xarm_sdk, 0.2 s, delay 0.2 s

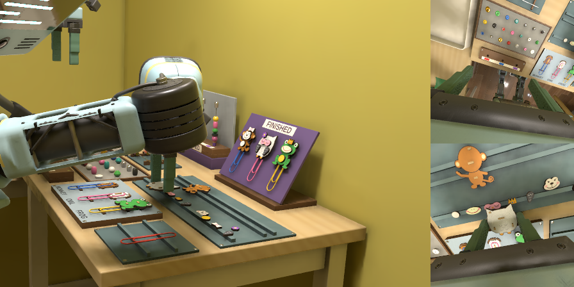R 503 -168 35, 1 0 -100, -10 -99 -1, 56. L 425 193 264, 0 0 -100, 0 -100 0, 110. Base. Camera -38 -1115 346, 57 80 -20, 82 -57 5
right.set_servo_cartesian([503.1, -167.7, 35.4, -179.7, -0.6, -6.0])
right.set_gripper_position(429)
left.set_servo_cartesian([425.4, 192.7, 264.0, 180.0, 0.0, 0.1])
left.set_gripper_position(850)
base.move(0.0, 0.0, 0.0)

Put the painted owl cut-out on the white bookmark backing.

right.set_servo_cartesian([438.7, -126.6, 31.8, -179.6, -0.2, -6.0])
right.set_gripper_position(395)
left.set_servo_cartesian([425.4, 192.6, 263.9, 180.0, 0.0, 0.1])
base.move(0.1, 0.0, 0.0)
